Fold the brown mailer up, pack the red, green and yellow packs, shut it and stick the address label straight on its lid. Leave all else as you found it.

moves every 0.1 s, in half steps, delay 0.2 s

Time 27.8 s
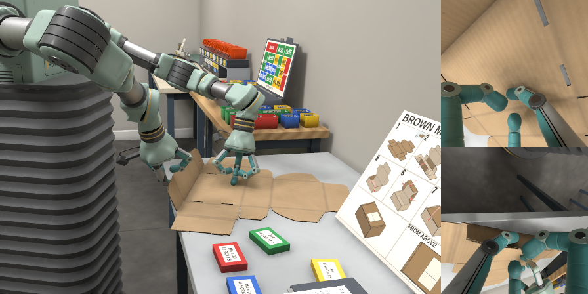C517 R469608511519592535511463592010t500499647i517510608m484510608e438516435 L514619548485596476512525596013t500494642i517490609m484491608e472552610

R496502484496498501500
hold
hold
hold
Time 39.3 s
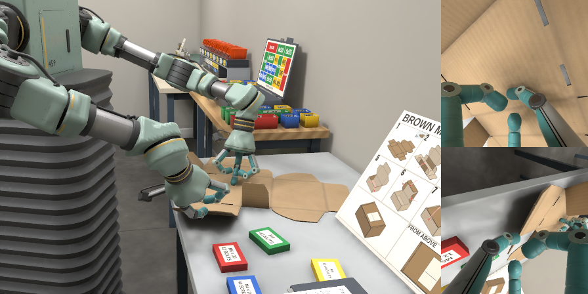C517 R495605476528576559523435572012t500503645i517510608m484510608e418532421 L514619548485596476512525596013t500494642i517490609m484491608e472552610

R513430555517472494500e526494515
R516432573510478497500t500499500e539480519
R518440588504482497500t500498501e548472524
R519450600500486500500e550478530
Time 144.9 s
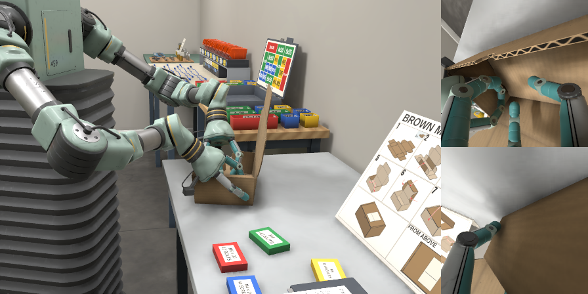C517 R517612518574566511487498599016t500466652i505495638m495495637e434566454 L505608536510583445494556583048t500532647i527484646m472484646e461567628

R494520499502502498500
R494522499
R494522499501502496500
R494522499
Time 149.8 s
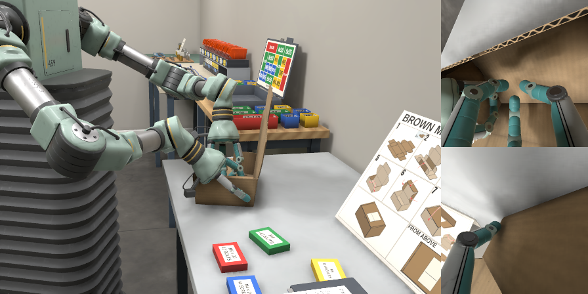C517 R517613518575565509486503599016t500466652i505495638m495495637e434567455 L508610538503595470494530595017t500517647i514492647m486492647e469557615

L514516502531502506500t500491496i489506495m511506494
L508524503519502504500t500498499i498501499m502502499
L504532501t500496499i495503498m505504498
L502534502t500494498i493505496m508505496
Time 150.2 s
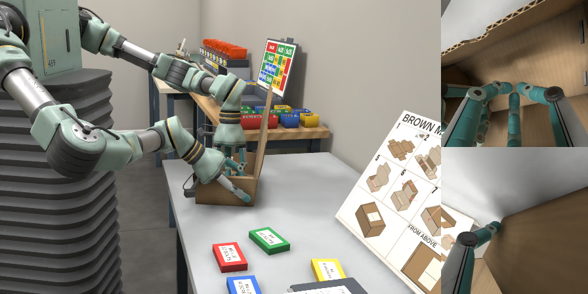C517 R518613517575565509486503599016t500467652i505495638m495495637e434567455 L510612539499599488495511599002t500510644i508495644m493496643e473552604

L502534500t500503502i503498503m496498503
L502532500i505497503
L502524498m495497503
Lt500504502
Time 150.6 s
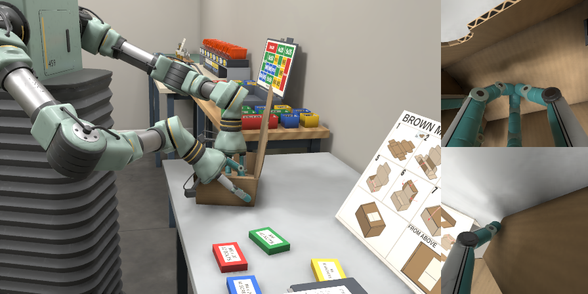C517 R518613517575565509486503599016t500467652i505495638m495495637e434567455 L510617539499599490495510599005t500510645i509495646m491495646e471554603

Lm498498501
Lt500505502m497498501
Lt500506503
Lm496497501
Lt500507504
hold
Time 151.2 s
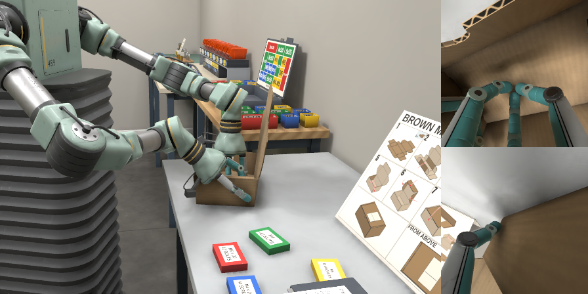C517 R518613517575565509486503599016t500467652i505495638m495495637e434567455 L510617539499599490495510599008t500511645i511494646m489494646e471554602

R486556504t500515494i500505502m497506504 Lt500508504i501499501m497498502
R486542504512502496500t500518492i514514508m485512509 Lt500508504
R489524506510502499500t500518491i514514508 Lt500509504
R489506508510500501500t500518492i512511506m490511506
R491488509508498499500t500519492m497506502 L500518502t500509505
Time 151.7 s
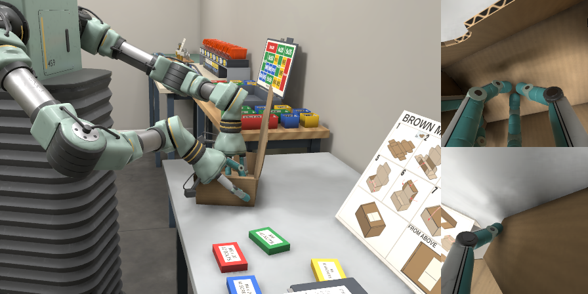C517 R518614517574567508488502599023t500471649i513505644m485504644e435567455 L510617539499599490495510599010t500512645i512493647m488494646e472554602

R495478505507504491500t500513494i500501500m502503500
R496476501507510489500t500513495i493495497m509497496 Lt500509505i499500500
R497476496505518489500t500517493i485491492m515492492
R499478494505520491500t500521491i479487487m520489488
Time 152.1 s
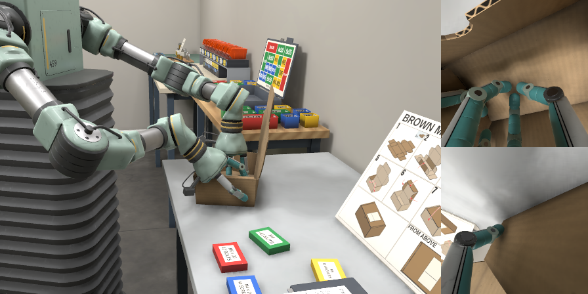C517 R517613516573568507491499600027t500474647i516510646m484509646e434567455 L511617539499600490495509599011t500512646i512493647m488493647e472554603

R501482492503522494500t500518492i484490490m514492492 Lt500510505m499499501
R503482490505522491500t500514494i492494495m507496496
R503486492506518487500t500508497i496497499m503498500 Lt500511505
R503490490508512483500t500504498i499499500m499500501
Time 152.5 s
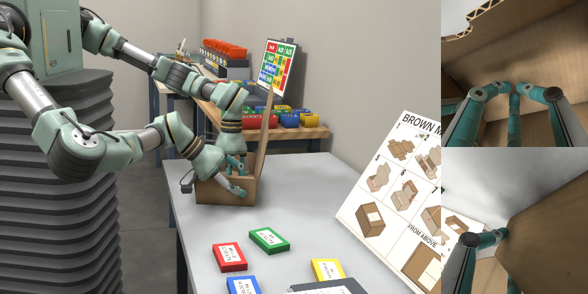C517 R517611514576565500503497600005t500483645i507504641m495504640e433570457 L511617539499600490495510599010t500512646i511493647m488492647e472554603

R501494490506504485500t500502500i501500501m497500502 Lt500512505
R501496492503502490500t500499500i502501501m495500502
R501498494t500499501i501500501 Lt500513505m499500500
Ri501500501m495499502 Lm500501500
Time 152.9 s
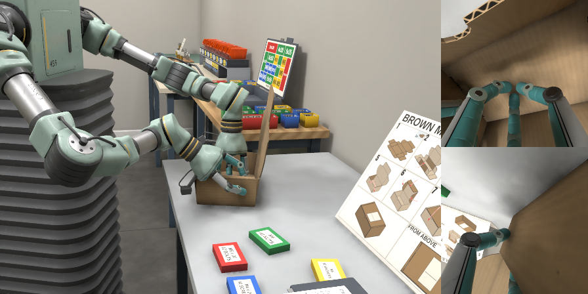C517 R518609514581559499507493600009t500484645i510507644m494507643e430572457 L511617539499599490495510599010t500512646i511493647m488492647e472554603

Rt500497502i508503503m489502504
Ri509503503m487503504 Lt500514506
Ri509503502m488502503
Ri507501501m491501502
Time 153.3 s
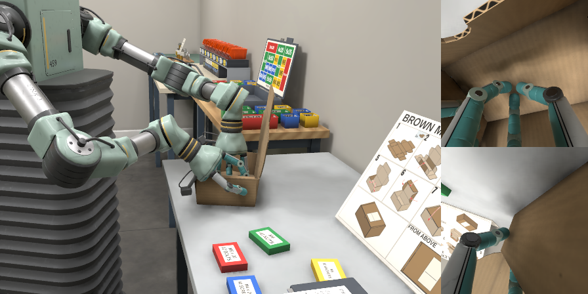C517 R518609513581558498507493599020t500481646i515510646m486510646e430572457 L511617539499599490495510599010t500512646i511493647m488493647e472554603

Rm494499501 Lt500514505m501500499
hold
R500504500i501498500m499498500
R502508498502500500500i500497500
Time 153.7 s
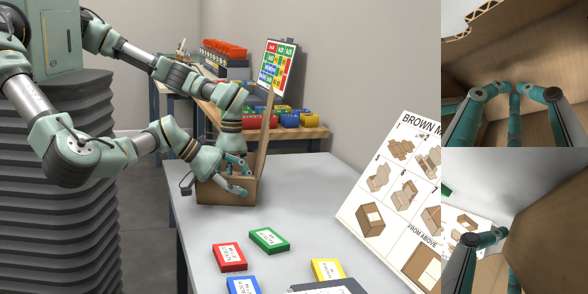C517 R518609513581558498507493599030t500480647i520512647m478512648e430572457 L511617539499599490495510599010t500512646i511493647m488493646e472554603

R504512497i499497499m501497499
R504516497i499497499m502497499
R504516497i499497499m503497499e504496499
R504518497502498502500i499497500m504496499
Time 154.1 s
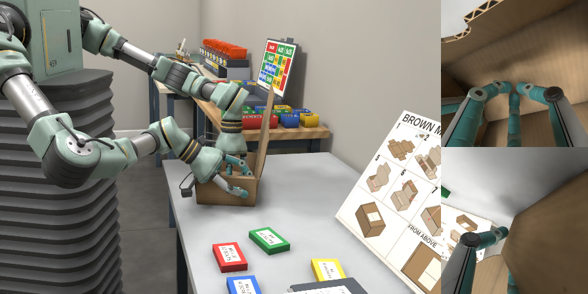C517 R518610513581558499507492599029t500480647i519511647m478512648e430573457 L511617539499599490495510599010t500512646i511493647m489493646e472554603

Ri499497500m505496499
Ri499498500
R501514496i499498500m504497498
Rm504497498
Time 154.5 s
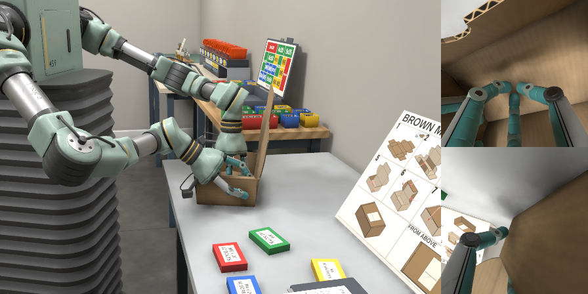C517 R518611513580560500507491599025t500480647i518509647m481510647e431571456 L511617539500599490495510599010t500512646i511493647m489493646e472554602

Ri499499500 Lt500515506
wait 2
Rt500502499i497499499m504498499
Rt500508496i490495495m510494495
Rt500514493i482490490m517490490
Rt500516492i480488487m520488487
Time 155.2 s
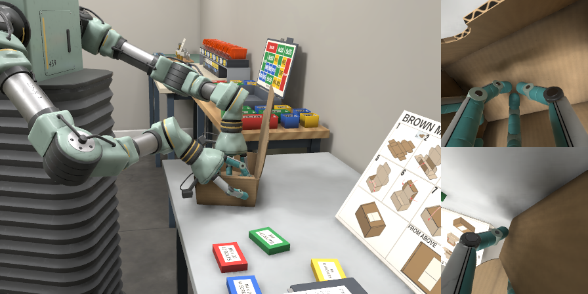C517 R518611513580561500507491599022t500481646i516509646m484510647e431571456 L511617539500599490495510599010t500512646i511493647m489493646e472554602

Rt500512494i487491491m514490491
Rt500512494i492491494m507491495
Rt500511495i493492495m505491496
Ri494492496m504491497
Rt500509496i495492496m503492497
